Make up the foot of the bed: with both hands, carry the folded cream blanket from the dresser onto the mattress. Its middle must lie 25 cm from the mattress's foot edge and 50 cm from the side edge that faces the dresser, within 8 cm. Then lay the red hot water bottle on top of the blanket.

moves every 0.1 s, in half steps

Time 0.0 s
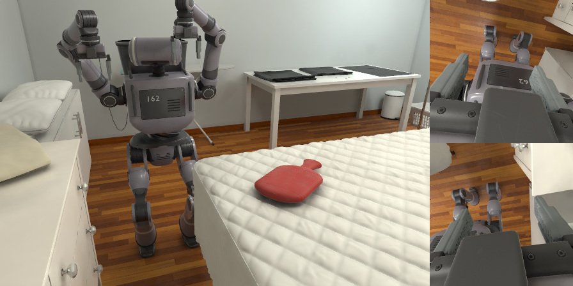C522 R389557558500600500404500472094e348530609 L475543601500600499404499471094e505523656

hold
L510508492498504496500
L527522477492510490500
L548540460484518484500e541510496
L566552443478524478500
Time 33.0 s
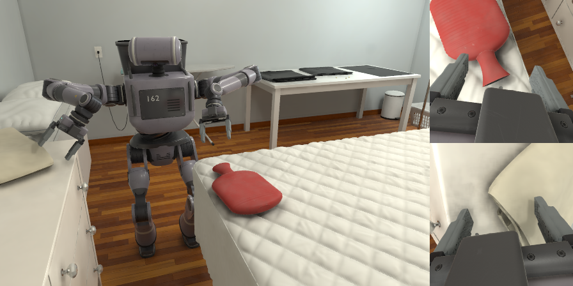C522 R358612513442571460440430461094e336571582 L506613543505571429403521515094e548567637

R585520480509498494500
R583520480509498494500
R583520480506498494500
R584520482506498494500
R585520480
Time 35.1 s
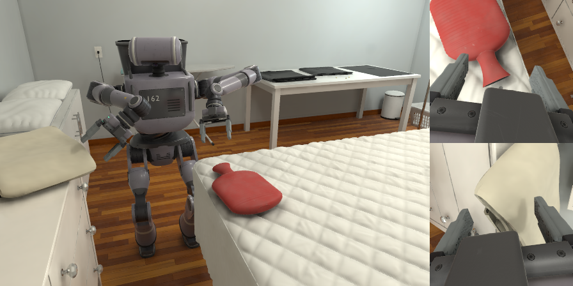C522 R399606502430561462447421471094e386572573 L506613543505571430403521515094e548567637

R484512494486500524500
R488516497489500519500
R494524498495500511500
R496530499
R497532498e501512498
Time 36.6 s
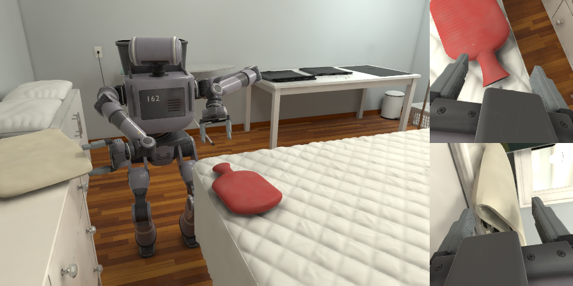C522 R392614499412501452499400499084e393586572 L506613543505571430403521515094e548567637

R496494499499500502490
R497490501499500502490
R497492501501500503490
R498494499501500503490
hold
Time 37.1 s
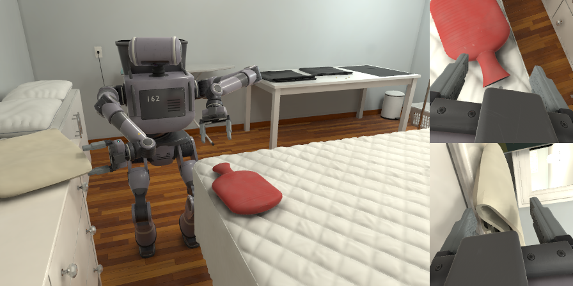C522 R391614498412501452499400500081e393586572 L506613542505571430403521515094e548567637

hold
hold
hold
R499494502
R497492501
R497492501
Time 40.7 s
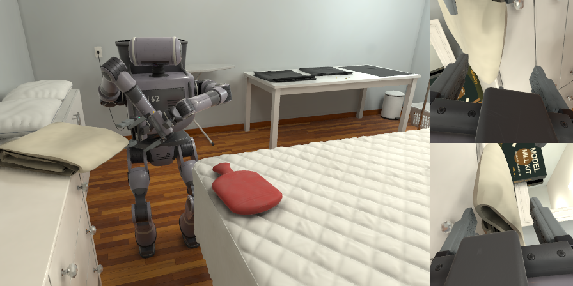C522 R408614554452503412498400498081e399551588 L429610536415549482552584483094e511582609

L453498498543470529500
L460498500537476524500
L467498499522484514500
L473500501508494506500
L480500501
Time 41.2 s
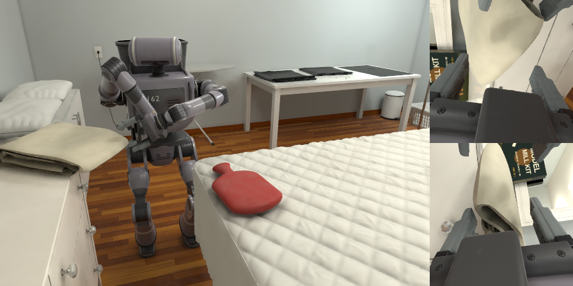C522 R408614554452503412498400498081e399551588 L419610536411540479539591510094e508585607

L490500501
hold
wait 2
L500500500
L497500501
L493500500
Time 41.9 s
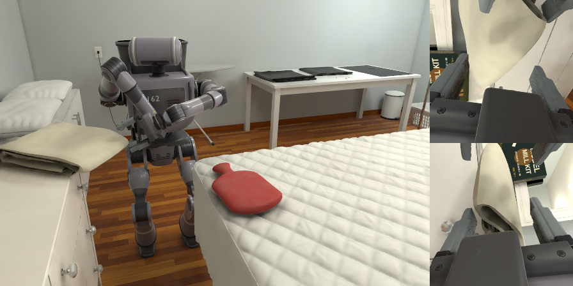C522 R408614554452503412498400498081e399551588 L418610536411540479539592510094e507585607

L489500498
L489500498
L489500498
L489500498
L488500499
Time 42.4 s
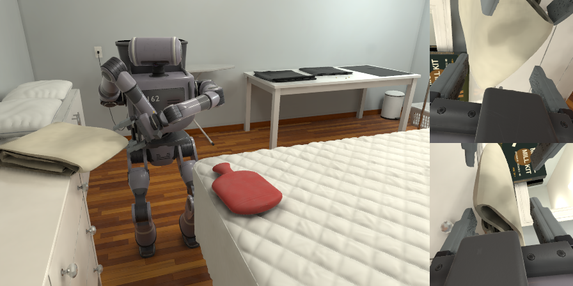C522 R408614554452503412498400498081e399551588 L415610535411540479539591510094e503585606

L489498498
L489498498
L489500498
L489500498
L489500498
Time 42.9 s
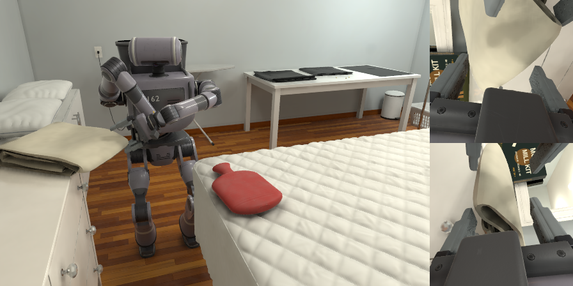C522 R407614554452503412498400498081e399551588 L412610534411541479539591510094e500586606

L486498500
R500500500500500500500 L502498504
hold
L503500502
R502498501
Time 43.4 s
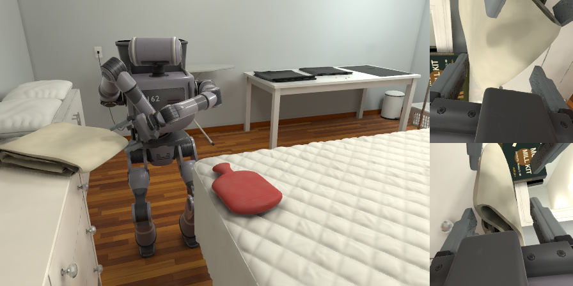C522 R407614554452503412498400498081e399551587 L412610534411541479539591510094e500586606

hold
hold
L502506501
L503514502
L502522501498500503500
L497526501496500509500
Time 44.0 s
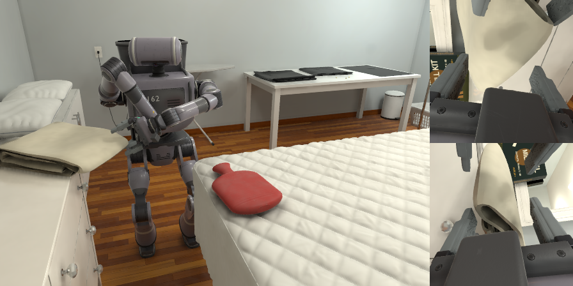C522 R407614554452503412498400498081e399551588 L412614534410539479538592509094e501588606

L491518499496500521500
L488506497494500530500
L488502497492500533500
L485498497492500533460
L485488497493500532460
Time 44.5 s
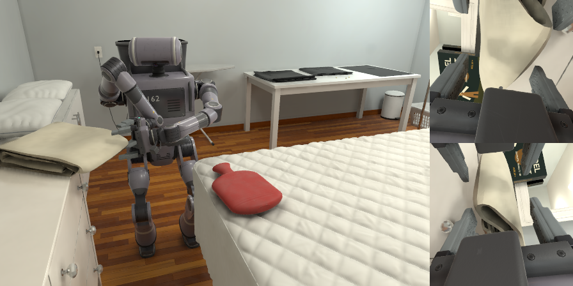C522 R407614554452503412498400498081e399551588 L409616534403512478512599503094e501604607

L489482498494498527460
L496488499496498517500
L497496501498500506500
R502500501500500500490 L497490501498500503490
R501500503502500501490 L497490501499500504490
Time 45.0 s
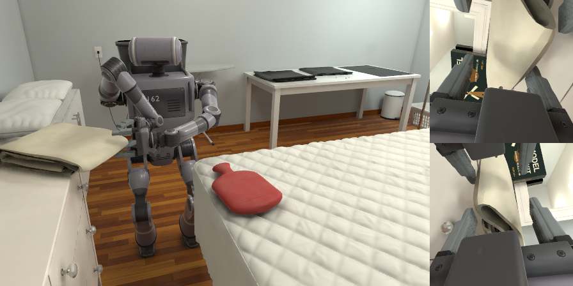C522 R407613554452502413497400499080e399551588 L408614533403503477503600500081e499609607

R501502503502500501490 L497492501499500504490
hold
hold
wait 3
R508482498501496506500e507478522 L507472497499496509500
R517464492499490509500e512460539 L520454492498490513500
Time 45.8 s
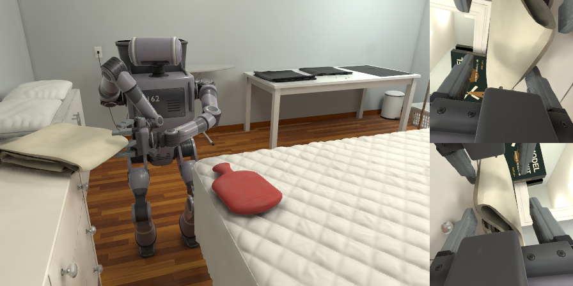C522 R408613553452503412497400499080e399550589 L409614533403503476503600501081e500609607

R534460484497478512500e511460538 L546448485496478514500
R546470478497470512500e508476527 L564458480496470514500
R555482472498466511500 L574470475497466512500
R556486470497468508500 L576474476498468511500
R558490471497468508500e497498501 L577478479496466509500
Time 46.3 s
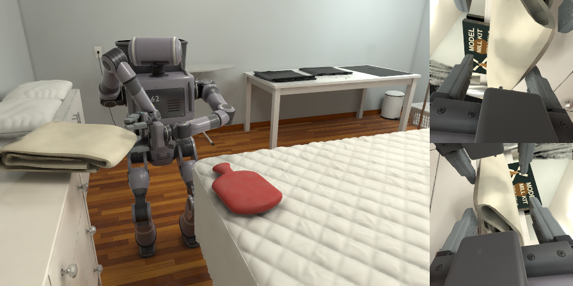C522 R419606547478500403500400500080e399542595 L426607527413500451500600499080e517608611

R558490471496468509500e494498498 L577478482496466509500
R557492476496468509500e498500499 L574480487496468509500
R558492478497468508500e493504493 L576482490494468508500
R557496480496468507500e483510482 L574484494496468507500
R557498480496468507500e481518475 L572486497494468506500
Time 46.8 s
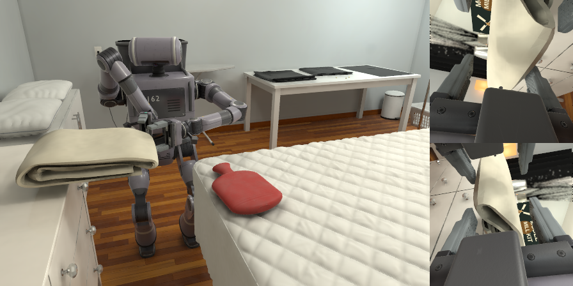C522 R435605540511500401501400500080e393542593 L447605523433499426500600499080e531605618

R557498483494470506500e479520474 L572486500494468506500
R558498485494470506500e479522474 L572486504492468504500
R558500488494470506500e479526474 L569488508492468504500
R557500490492470504500e482526473 L569488512492468504500
R555502496492470504500e482528473 L564490519492468504500
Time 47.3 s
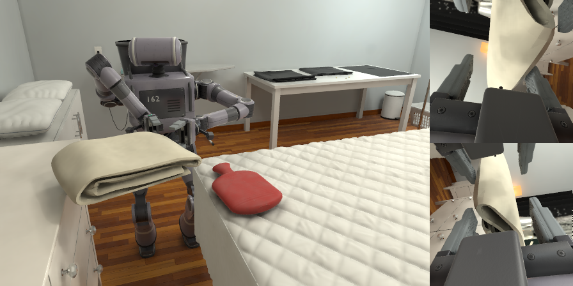C522 R451605536542500409500400500080e384548585 L468606524461499408500600499080e541604624

R556502499489472505500e480530472 L564490523491468503500
R557504502488472507500e486536474 L562492527491470503500
R557506502489472505500e485536476 L561494528492470502500
R556506506489470505500e485538476 L560494533492468502500
R554506509489472505500e488540478 L555494537493470500500e510528521
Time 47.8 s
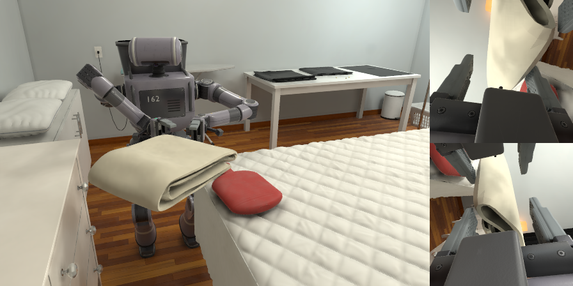C522 R466607537569500428501400500080e376558578 L486608530493499400500600499080e546607630

R554508517489472502500e490542479 L553494543491470499500e510528521
R553510521489470502500e493548478 L552498549491468499500e509522518
R554510524489470502500e496550481 L548498551491470499500e508518517
R553510528490470501500e498552482 L546498554492470497500e506518516
R554510531490470501500e501556484 L543500558492470497500e504518515
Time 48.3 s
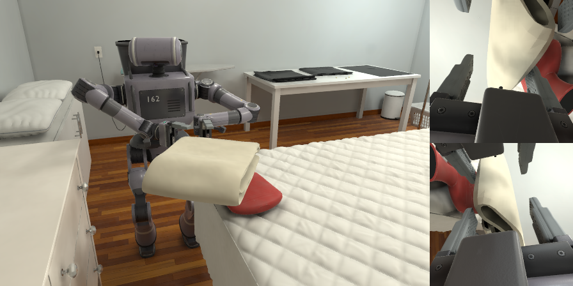C522 R480611543589500454500400500080e372571572 L502612543526499403501600499080e548613634

R551510532490470501500 L539498557491470496500e502518511
R551508536488472499500 L537498560491472496500e501516510
R549506542488472499500 L534498564491472496500e501516510
R548506547489470498500 L531498569492470494500e500516507
R547506548489470498500 L528498569492470494500
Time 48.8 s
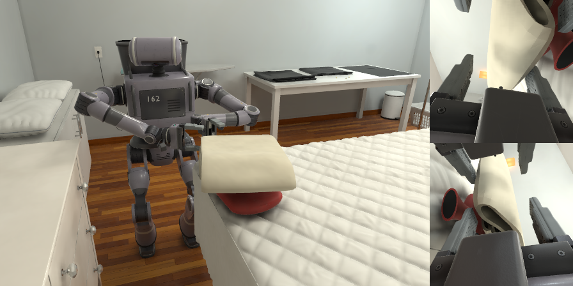C522 R493614553599500484501400501080e374584569 L513615560555499417501600500080e547618637

R541504544489474498500 L523496563492474494500
R537502539489480498500 L518494555493478493500e494524508
R528500530489484495500 L513492542493484493500e493528510
R522500522491490496500 L506492530493488493500e490540515
R514498512491496496500 L501490517e489532512
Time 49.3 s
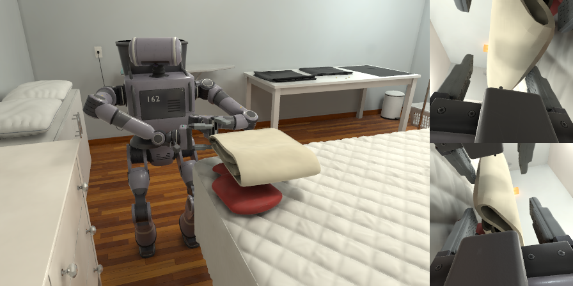C522 R500617562600501505501400500080e382585570 L519617573571500430501600500080e545625639

R507496504489500495500
hold
L493486500
R503494502 L493486503493500493500
R511496512491496496500 L497488515493494493500e484536513
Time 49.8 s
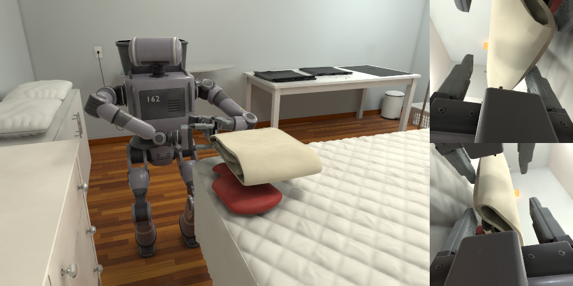C522 R501617562600500506500400500080e383585570 L520617574572500431501600500080e545627640

R519498525491488496500 L503490531493488493500e468568529
R531500540491480496500 L512492551493478493500e453586541
R538500552489474495500 L515492565493474493500e443590549
R539500560490472493500 L516492573493470493500e439582553
R540500563492470494500 L515494575494470491500e439572553
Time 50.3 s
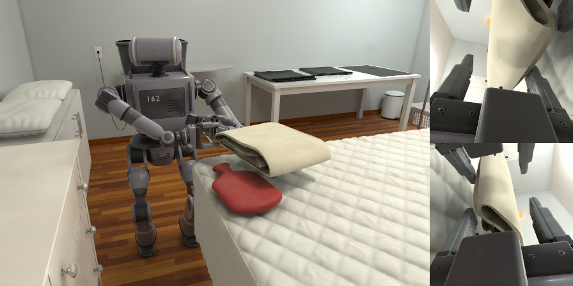C522 R507618571597501525501400501080e395581573 L523618586584499446501600500080e532648650

R537502563493472496500 L513496574496470492500e442558548
R535506559493474496500e551534517 L511500570497472493500e448546545
R531508552495478497500e539544514 L509502559499476494500e458532542
R522514539495484497500 L506508542498482496500e466524537
R512522522496494499500 L500518522498492499500e468522537
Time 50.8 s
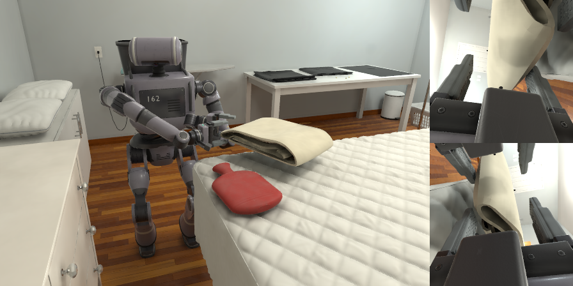C522 R516620585586503550504400501080e408586579 L527620604595502470498600501080e518660661

R505532511498500503500 L496528509501496503500e466522537
R502532504498502503500 L494530501501500503500e462520535
R503526502496502502500 L496524499500500500500e466516533
R503514502 L496510499499500497500e480508520
Le493502507
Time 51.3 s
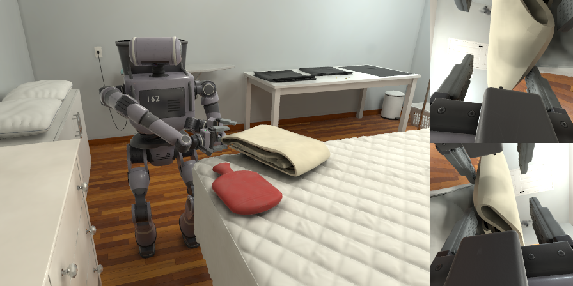C522 R516628587585509553511401500080e411589580 L527629606596509472492600502080e509664669

hold
hold
R502500501501500496514
L497496498499500497500
R503498502
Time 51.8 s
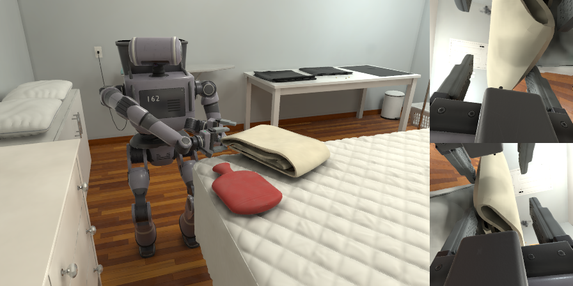C522 R517629587585507553509400499092e411590580 L527629606596508473492600503080e509664669

L496494499
hold
hold
R494498498
R479498488
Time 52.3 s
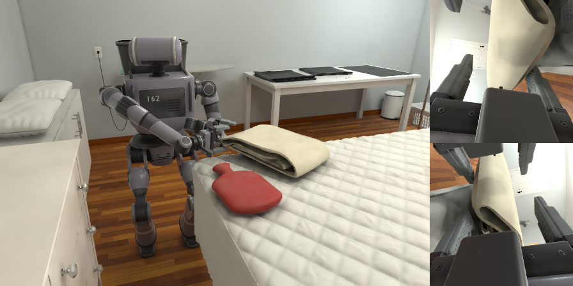C522 R516628587585507553508400499094e411590580 L527629606596508473492600503082e509664669

R461496476
R447492467499502502500
R438482459498504503500
R433458453497514508500
R426436449494526513500 L498496499
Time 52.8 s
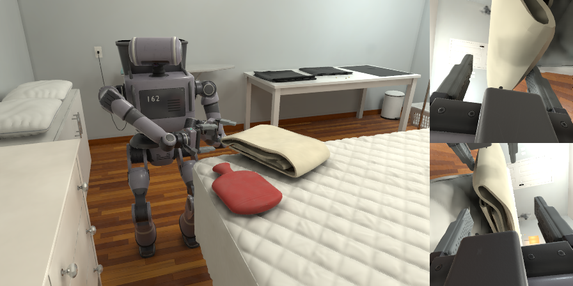C522 R503624578587510548511401500094e398582574 L527629606596508473492600503081e509664669

R416436449492534519500 L503506499495502497500e496504521
R407452448491540521500 L510518499493502493500e491508539
R401474451494544520500 L514524500494502491500e489508546
R396490455494546520500e372468516 L516522498494502491512e488506540
R395498459496544521500e377488519 L510512499e493502524
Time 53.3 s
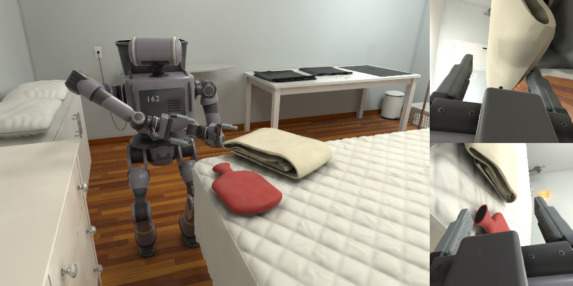C522 R475612563595530507530405498094e365562576 L529635605596504471497600501082e505666677

R393498458498544521500e380500526
R393498458500546522500
R392498460500546522500
R396498462501544520500
R403498462505540518500
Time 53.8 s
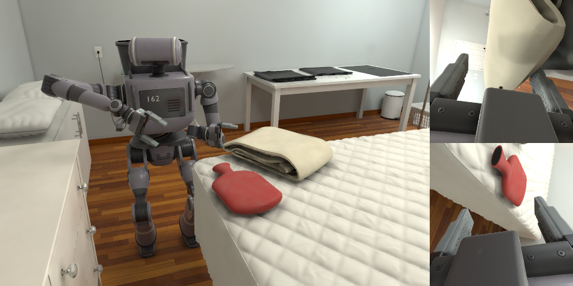C522 R449611554585545472542411484094e335566584 L530635605596503471497600500094e505666679

R425498469504532515500
R445498478502524511500
R472500488501512506500
hold
hold
hold
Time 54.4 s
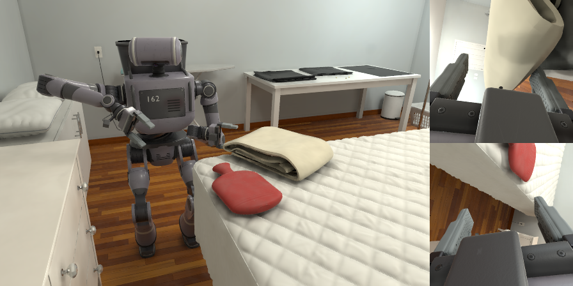C522 R436611549575552459546415475094e328567589 L530635605596503471497600500094e505666679

hold
hold
R501502498
R503504499
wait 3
L501500498
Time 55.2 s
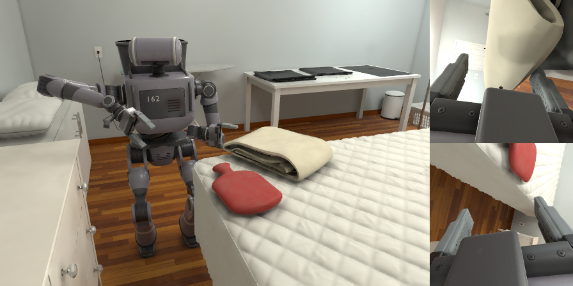C522 R437612549575552459546415475094e328567589 L530635605596502471497600500094e505666679

L501504498e491502506
L503508499e482502512
L502510501e481502514
L502510501e486502510
L501510498
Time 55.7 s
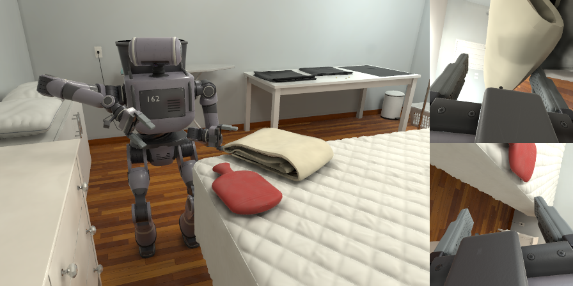C522 R437612549575552459546415475094e328567589 L530637606596501471499600499094e502666681

L501510498
L501510498
L501510498
L501512498
L500516500
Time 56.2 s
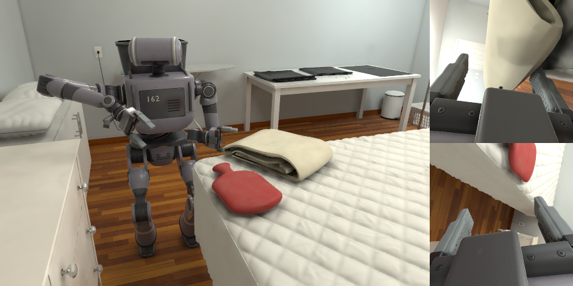C522 R437612549575552459546415475094e328567589 L530638605596500471499600499094e502666682

L500500500502500501500
hold
hold
hold
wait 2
L493504503504500515500
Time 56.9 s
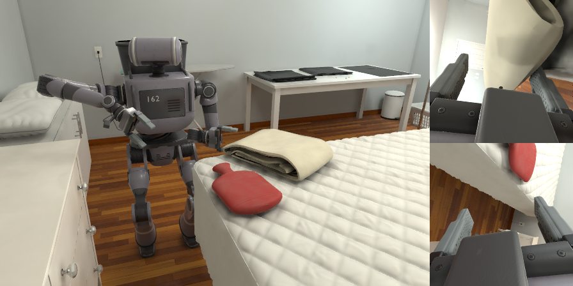C522 R437612549575552459546415475094e328567589 L530638605596501471499600499094e502667682

L488504504507500529500
L482504505510500535500e471502471
L479502506512502537500e486500460
L475500505511504541500e486498450
L475498505509502540500e476498450
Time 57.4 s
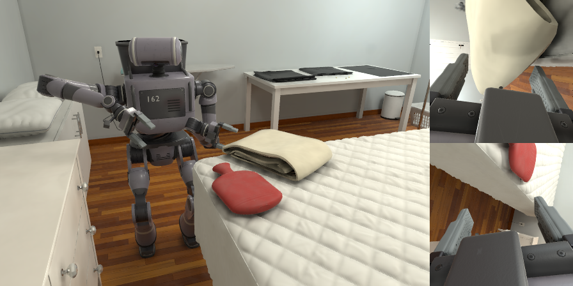C522 R437612549575552459546415475094e328567589 L526639607591530473471595509094e497667674

L481496504507500529500e480496458
L488490504504500515500e494496470
L491472503498500496500e506496477
L491458503495500482500e512496482
L494466501494498484500
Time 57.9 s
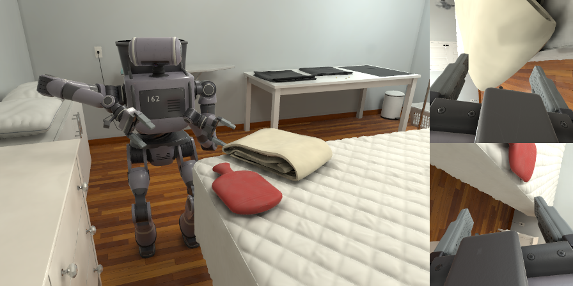C522 R437612549575552459546415475094e328567589 L522633608589537473465593510094e496666666

L499486502
hold
hold
L514500486e490500501
L528500473e478500497
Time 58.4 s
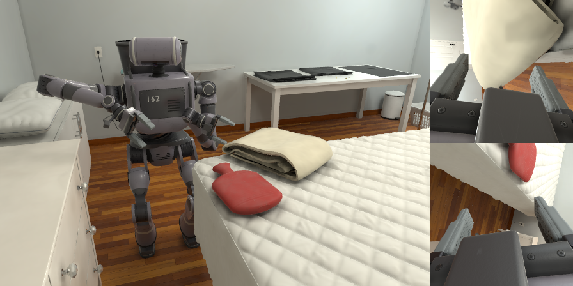C522 R437612549575552459546415475094e328567589 L523631607590534473467594508094e495665665

L540500464e479500491
L554498459e490498486
L562498457e497496483
L559498458e501496481
L559498458e503494478
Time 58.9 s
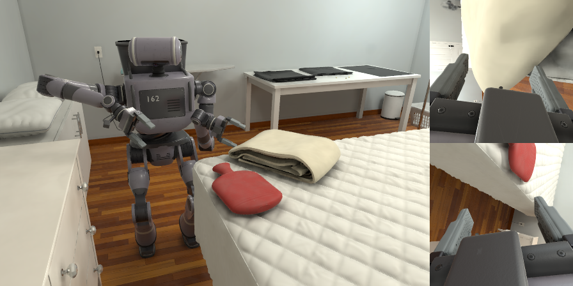C522 R437612549575552459545415475094e328567589 L535631597590535473466594510094e491665660

L559498458e512494474
L559500458
L564500458
L564498458
L557498461
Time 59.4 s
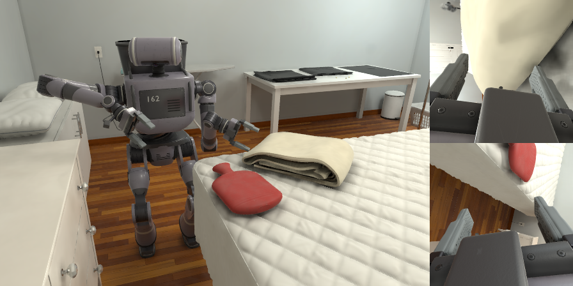C522 R437612549575552459545415475094e328567589 L550631587589536473465593510094e496662653

L551498467498500496500
L540498476
L517494492
L504492505
L495490511
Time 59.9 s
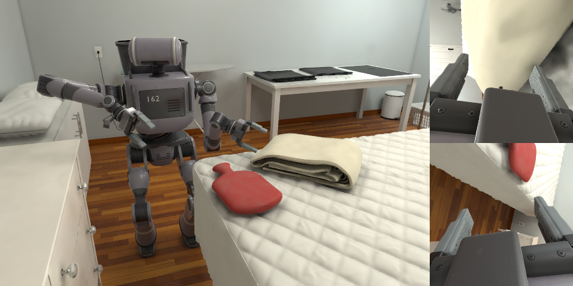C522 R437612549575552459546415475094e328567589 L556631583589536473466593510094e500660649

L489490512
hold
L496500502
hold
hold
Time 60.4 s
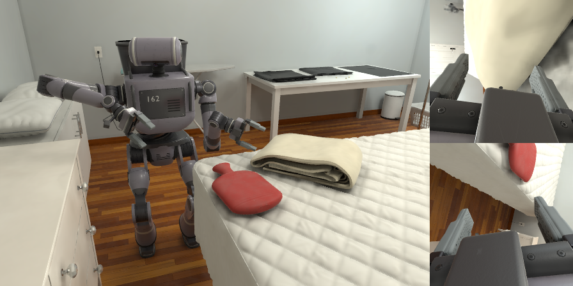C522 R437612549575552459546415475094e328567589 L555629584590534473467594509094e499661650

L481488489489504509500
L459476475478506522500
L436462460468508534500
L420456447460510543500e458464436
L416466432458506549500e470458437
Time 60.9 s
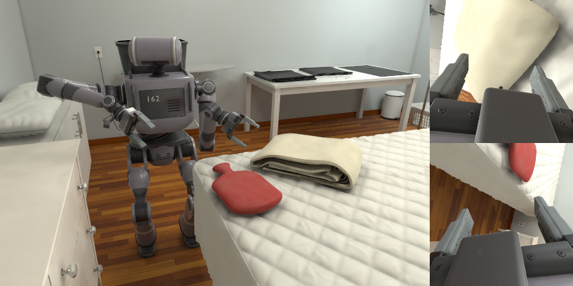C522 R437612549575552459546415475094e328567589 L543623576579546459447584491094e491656640

L416480417459502554500e484458441
L422500405464500558500e493458450
L428512399468498558500e501462455
L433520395470496559500e508466462
L438526399471494558500e513470470
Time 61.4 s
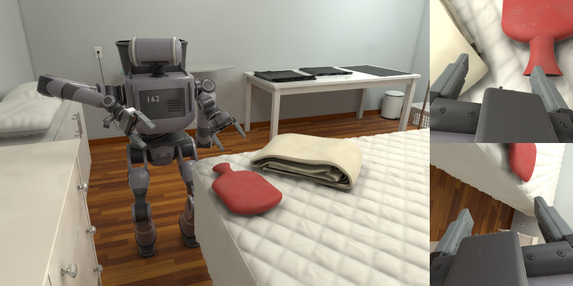C522 R437612549575552459546415475094e328568589 L522623551551563442414539468094e489645626

L458538415480494552500e518482483
L478552428487494544500e526490491
L494552448492496533500e526498498
L498542463493496524500e514500500
L502524479497498512500
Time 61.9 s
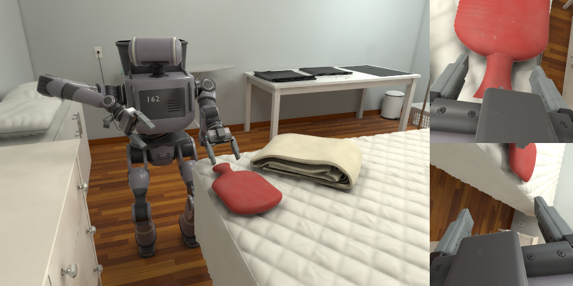C522 R437612549575552459546415475094e328567589 L516634534530570435408502460094e494642624

hold
hold
hold
hold
L502516497
